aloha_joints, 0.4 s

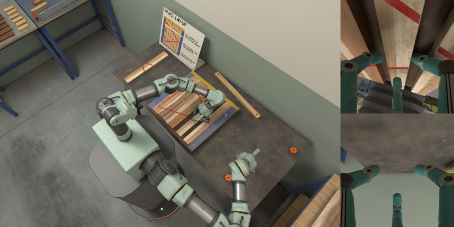R joints 37 85 -48 127 63 -63 11, 481 -422 987, 68 0 -74, 37 86 34, 67, tips 0 -42 147, 36 21 147, -36 21 147. L joints 84 -7 -106 52 151 -123 -135, 465 -17 900, -41 25 -88, 45 -78 -43, 55, tips 0 36 146, 31 -19 147, -29 -17 146. Torso joints 407. Base. Camera -13 -449 2163, 26 40 -88, 75 -66 -8
[1.460, -0.126, -1.854, 0.904, 2.630, -2.154, -2.364, 0.39, 0.000, 0.036, 0.146, 0.031, -0.019, 0.147, -0.029, -0.017, 0.146, 0.640, 1.478, -0.834, 2.217, 1.107, -1.102, 0.194, 0.47, 0.000, -0.042, 0.147, 0.036, 0.021, 0.147, -0.036, 0.021, 0.147, 0.407, 0.000, 0.000, 0.000]

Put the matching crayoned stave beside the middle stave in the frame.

[1.470, -0.075, -1.869, 0.944, 2.638, -2.186, -2.350, 0.39, 0.000, 0.036, 0.146, 0.031, -0.019, 0.147, -0.031, -0.018, 0.147, 0.641, 1.477, -0.834, 2.219, 1.107, -1.104, 0.196, 0.48, 0.000, -0.043, 0.147, 0.037, 0.021, 0.147, -0.036, 0.021, 0.147, 0.407, 0.000, 0.000, 0.000]
